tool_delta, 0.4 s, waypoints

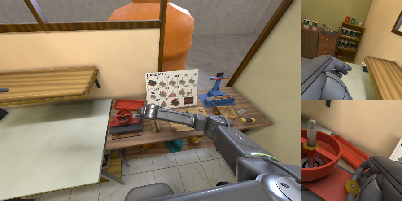R -85 559 382, -33 94 -8, -20 2 98, 10, tips 10 23 91, 15 53 94, 5 38 53, -8 36 47, -18 35 43. L -467 186 199, -37 56 74, 90 0 44, 81, tips 13 10 103, 18 -89 104, 3 -89 105, -11 -90 102, -24 -88 86. Base. Head -9 46. Camera 668, 0 72 70, 100 0 0

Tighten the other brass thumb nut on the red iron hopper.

R499503500496500509490t511525486i506474477m500500500r500500500l500500500 L500500501 B500500500
